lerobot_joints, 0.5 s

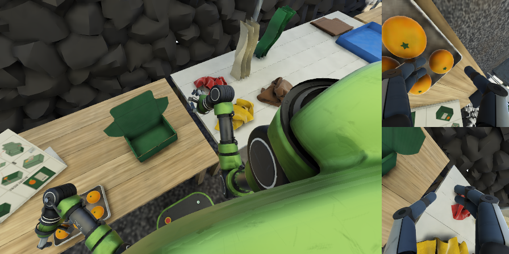R joints 21 -1 123 29 -106 17, 556 -304 1020, 83 -3 -55, 43 -60 68, 34, tips 0 -26 146, 12 25 146, -12 25 147. L joints 24 -8 104 -62 -101 -79, 311 489 860, -10 38 -92, -64 68 35, 74, tips 0 46 146, 12 -45 147, -12 -44 147. Torso joints 680. Base. Head -29 60. Camera 91 -32 1669, 43 -24 -87, -48 -88 0
{"right_j1.pos": 20.7, "right_j2.pos": -1.4, "right_j3.pos": 122.7, "right_j4.pos": 29.1, "right_j5.pos": -105.5, "right_j6.pos": 17.5, "right_grip.pos": 27, "right_thumb_x.pos": 0.0, "right_thumb_y.pos": -26.2, "right_thumb_z.pos": 145.5, "right_index_x.pos": 11.5, "right_index_y.pos": 25.2, "right_index_z.pos": 146.4, "right_middle_x.pos": -11.5, "right_middle_y.pos": 25.3, "right_middle_z.pos": 146.8, "left_j1.pos": 24.3, "left_j2.pos": -8.4, "left_j3.pos": 103.8, "left_j4.pos": -62.0, "left_j5.pos": -101.0, "left_j6.pos": -78.6, "left_grip.pos": 59, "left_thumb_x.pos": 0.0, "left_thumb_y.pos": 46.3, "left_thumb_z.pos": 145.7, "left_index_x.pos": 11.5, "left_index_y.pos": -44.7, "left_index_z.pos": 146.6, "left_middle_x.pos": -11.5, "left_middle_y.pos": -44.4, "left_middle_z.pos": 146.5, "t1.pos": 680.3, "forward.pos": 0.0, "left.pos": 0.0, "turn_left.pos": 0.0, "pan.pos": -28.6, "tilt.pos": 60.3}

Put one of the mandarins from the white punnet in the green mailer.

{"right_j1.pos": 20.5, "right_j2.pos": -1.3, "right_j3.pos": 122.7, "right_j4.pos": 29.0, "right_j5.pos": -105.5, "right_j6.pos": 17.6, "right_grip.pos": 27, "right_thumb_x.pos": 0.0, "right_thumb_y.pos": -26.5, "right_thumb_z.pos": 145.6, "right_index_x.pos": 11.5, "right_index_y.pos": 25.5, "right_index_z.pos": 146.9, "right_middle_x.pos": -11.5, "right_middle_y.pos": 25.2, "right_middle_z.pos": 146.9, "left_j1.pos": 25.6, "left_j2.pos": -7.4, "left_j3.pos": 98.2, "left_j4.pos": -61.4, "left_j5.pos": -97.5, "left_j6.pos": -77.4, "left_grip.pos": 59, "left_thumb_x.pos": 0.0, "left_thumb_y.pos": 46.8, "left_thumb_z.pos": 145.7, "left_index_x.pos": 11.5, "left_index_y.pos": -45.1, "left_index_z.pos": 146.7, "left_middle_x.pos": -11.5, "left_middle_y.pos": -44.8, "left_middle_z.pos": 146.5, "t1.pos": 680.1, "forward.pos": 0.0, "left.pos": -0.1, "turn_left.pos": 0.0, "pan.pos": -28.6, "tilt.pos": 60.3}
